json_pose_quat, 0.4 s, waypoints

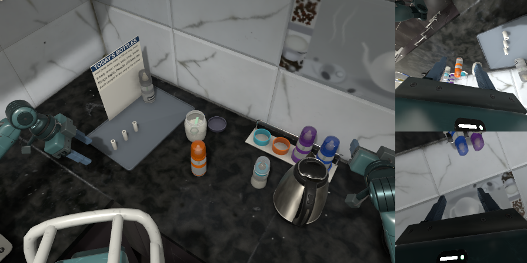R 447 -540 356, 84 -26 -48, 37 92 15, 74. L 497 220 253, 12 -49 -86, 97 24 0, 66. Base. Camera -40 -153 998, 64 5 -77, 5 -100 -2
{"right": {"position": [0.447, -0.540, 0.356], "rotation": [0.509, 0.201, 0.836, -0.031], "gripper": 0.074}, "left": {"position": [0.497, 0.220, 0.253], "rotation": [0.208, 0.597, 0.758, -0.160], "gripper": 0.066}, "base": [0.000, 0.000, 0.000]}

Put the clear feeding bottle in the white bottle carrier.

{"right": {"position": [0.441, -0.521, 0.361], "rotation": [0.467, -0.004, 0.853, -0.232]}}
